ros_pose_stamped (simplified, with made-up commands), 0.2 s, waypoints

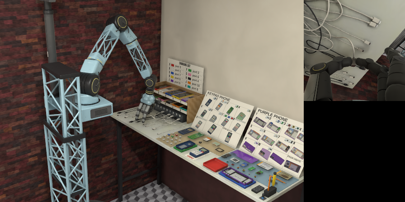R 608 136 81, 1 16 -99, -93 -37 -7, 7, tips 0 -18 158, 30 96 176, 0 13 160, -30 95 176. Camera -784 -1840 1063, 55 76 -34, 81 -58 1
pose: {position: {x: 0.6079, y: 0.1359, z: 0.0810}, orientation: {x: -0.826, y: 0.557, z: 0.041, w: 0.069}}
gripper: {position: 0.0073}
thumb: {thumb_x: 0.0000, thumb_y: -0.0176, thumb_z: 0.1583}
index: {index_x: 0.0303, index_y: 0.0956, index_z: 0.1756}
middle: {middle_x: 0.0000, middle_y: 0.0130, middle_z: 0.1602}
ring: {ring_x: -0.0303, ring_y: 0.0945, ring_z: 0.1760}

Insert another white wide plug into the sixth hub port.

pose: {position: {x: 0.6229, y: 0.1402, z: 0.0822}, orientation: {x: -0.694, y: 0.716, z: 0.030, w: 0.071}}
gripper: {position: 0.0000}
thumb: {thumb_x: 0.0000, thumb_y: -0.0081, thumb_z: 0.1527}
index: {index_x: 0.0303, index_y: 0.0957, index_z: 0.1757}
middle: {middle_x: 0.0000, middle_y: -0.0014, middle_z: 0.1518}
ring: {ring_x: -0.0303, ring_y: 0.0952, ring_z: 0.1761}
